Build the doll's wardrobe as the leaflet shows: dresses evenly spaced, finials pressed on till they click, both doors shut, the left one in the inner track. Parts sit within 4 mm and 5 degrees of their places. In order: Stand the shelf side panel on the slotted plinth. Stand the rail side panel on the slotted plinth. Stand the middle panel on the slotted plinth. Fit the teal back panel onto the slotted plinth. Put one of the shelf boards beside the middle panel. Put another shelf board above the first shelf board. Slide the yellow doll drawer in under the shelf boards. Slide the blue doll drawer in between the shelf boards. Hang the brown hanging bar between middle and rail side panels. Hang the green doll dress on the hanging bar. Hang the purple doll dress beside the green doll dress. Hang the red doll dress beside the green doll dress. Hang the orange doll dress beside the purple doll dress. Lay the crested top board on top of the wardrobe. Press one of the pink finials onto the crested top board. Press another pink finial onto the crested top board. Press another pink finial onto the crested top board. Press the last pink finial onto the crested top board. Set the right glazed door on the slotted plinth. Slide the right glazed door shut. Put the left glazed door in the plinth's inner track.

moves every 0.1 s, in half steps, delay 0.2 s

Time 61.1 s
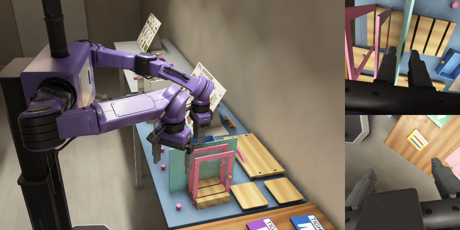C529 R503657453500600500589500454094e429599412 L528680523500600501469499595024e474626587

hold
L501500502
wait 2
L501512502
L501524502
L499540503498500501500
L499550503
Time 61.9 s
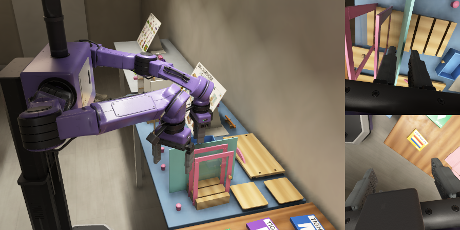C529 R503657452500600500589500454094e429599412 L528680523500600501469499595024e474626587

L499552503
L501546502e496524499
L500530500e496518499
Le496514499
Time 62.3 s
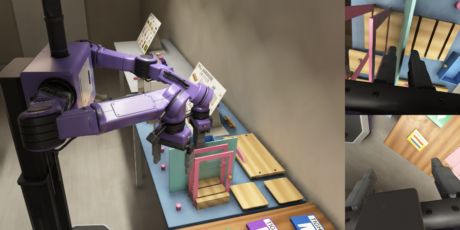C529 R503657452500600500589500454094e429599412 L528688523499600500469500595024e474629587

hold
hold
hold
L500500500500500500477
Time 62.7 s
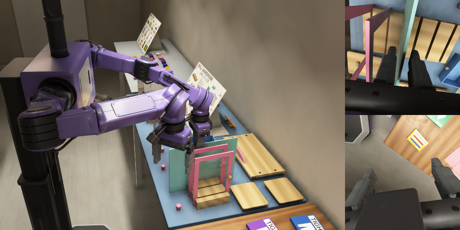C529 R503657452500600500589500454094e429599412 L528690523499600500469500595024e474632587

hold
hold
hold
hold
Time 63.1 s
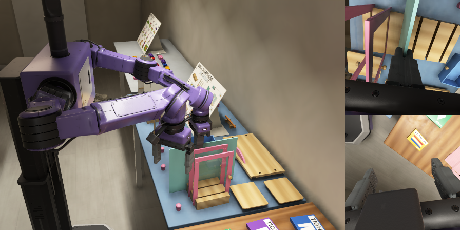C529 R503657452500600500589500454094e429599412 L528691523500600500469500595004e474632587

hold
L501480502
L501458502
L501424502
L498400507e509452514
L494386525499506498500e513450538
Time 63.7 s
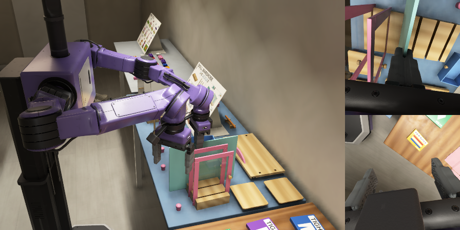C529 R503657452500600500589500454094e429599412 L528687523499600500469500595004e474631587

L489380550499514498500e513454565
Re500498500 L484378579500524500500e512452591
L480376604500530500500e509450607
L476376622500534500500e500448620
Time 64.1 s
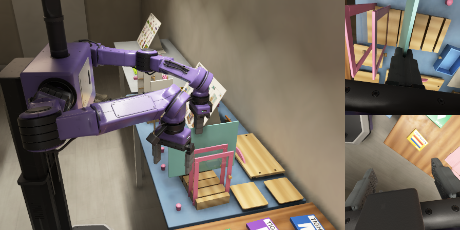C529 R503657452500600500589500454094e429599412 L527670527500600499473501596004e475624592

L473380632500536500500e490450626
L471388640502536499500e480450627
L469396646502534499500e472454623
L469406652502534499500e462460625
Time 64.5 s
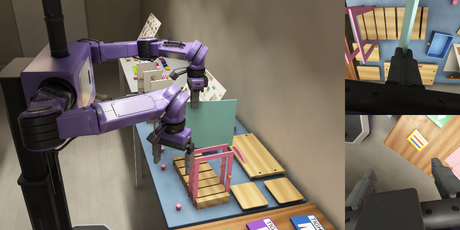C529 R503657453500600500589500454094e429599412 L524652545500600499490501600004e476616610

L469416658501534502500e451466624
L466426663501534502500
L466434668500534500500
L465444670502532499500e419462616
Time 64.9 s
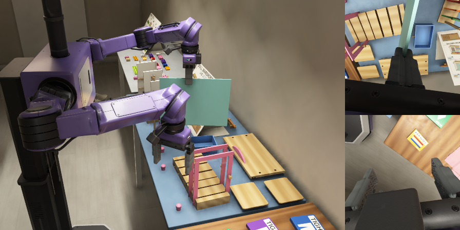C529 R503657452500600500589500454094e429599412 L519637568500600499509501600004e470610629

L465450670502532499500e411468610
L465454672500532500500e405466600
L463458673500532500500e400472591
L464462675501532502500e398476581
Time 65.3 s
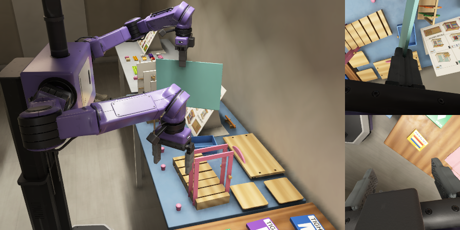C529 R503657453500600500589500454094e429599412 L513629594500600500526500597004e459605647

L464466675500532500500e399480570
L464468675500534500500e402480559
L464470675500534500500e405484549
L465470677500534500500e412486540
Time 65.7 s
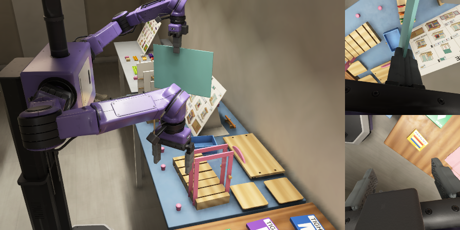C529 R503657453500600500589500454094e429599412 L507623621500600500542500591004e443601660

L465472677500534500500e420488531
L465474677500536500500e430488524
L465474677500538500500e440488516
L463476677500542500500e453492512
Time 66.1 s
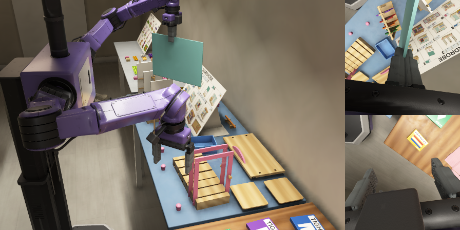C529 R503657453500600500589500454094e429599412 L501618648500600500558500581004e429598667

L463478677502544499500e465494508
L463488677502546499500e479498505
L463498677502548499500e491500503
L464512675502548499500e503504501
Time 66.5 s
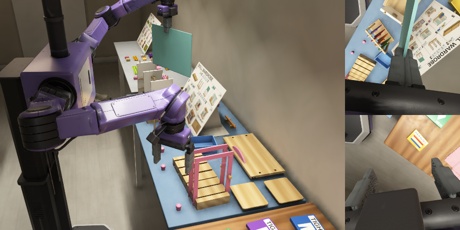C529 R503657453500600500589500454094e429599412 L496615674500600499575501566004e421597669

L465526666502548499500e510506499
L469540641502540499500e513512500
L476548609502532499500
L484552571
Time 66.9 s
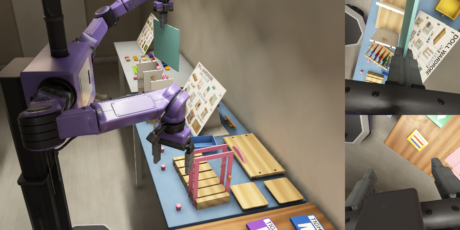C529 R503657453500600500589500454094e429599412 L490617701500600499589500545004e420597669

L490550539503510501500
L495538516
hold
hold
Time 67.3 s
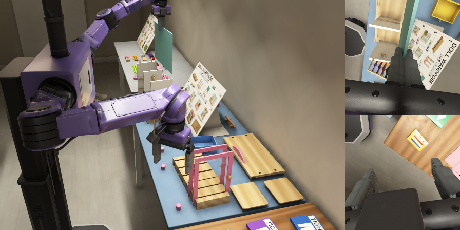C529 R503657453500600500589500454094e429599412 L487624712500600500594500535004e421600670

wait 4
L499498498
hold
hold
hold
L499508496499502498500
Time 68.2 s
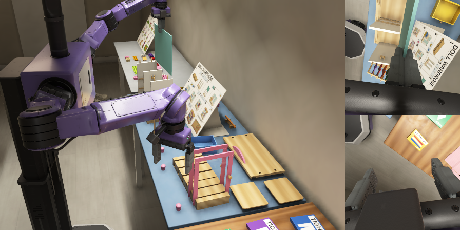C529 R503657453500600500589500454094e429599412 L487626712499600501594500535004e421601670

L498516494
L498516494
hold
L499506498
L499508498
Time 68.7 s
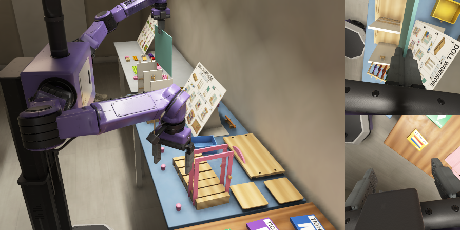C529 R503657453500600500589500454094e429599412 L487628712500600500594500534004e419603671

L499512498
L499512498
hold
hold
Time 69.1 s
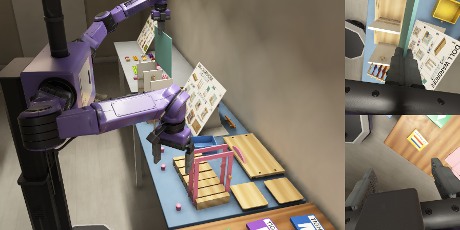C529 R503657453500600500589500454094e429599412 L487630711500600501594500534004e419604671

hold
hold
L500516500
L498536501
L498558501
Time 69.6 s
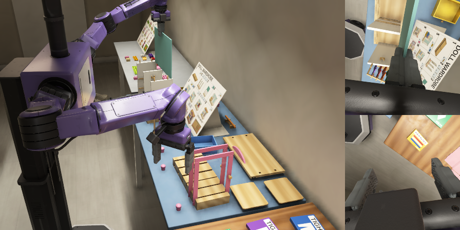C529 R503657453500600500589500454094e429599412 L487631711500600500594500534004e418604672

L498570501
L500574500
L499576498
L499578498
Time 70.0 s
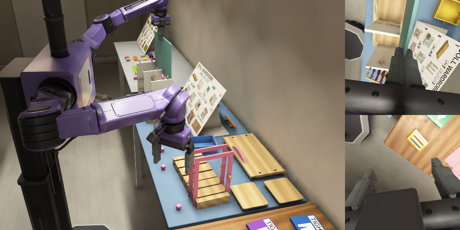C529 R503657453500600500589500454094e429599412 L487638711500600501594500534004e416608673

L499578498
L498578501
L500578500
L498578501
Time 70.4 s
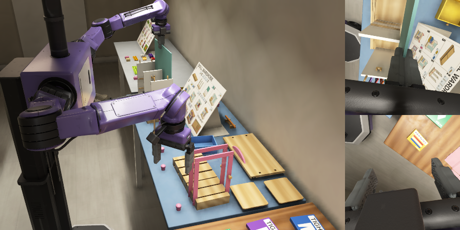C529 R503657453500600500589500454094e429599412 L487650711500600501594500534004e413612674

L499578498
L499578498
L497578499
L498578501
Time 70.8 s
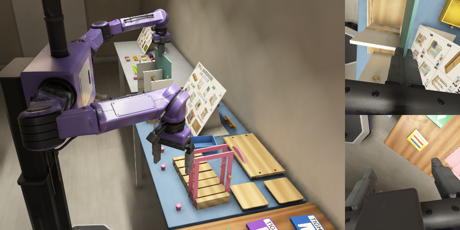C529 R503657453500600500589500454094e429599412 L487663712500600500594500534004e412616674

L498574501
L497564499
L499552498
L499540498
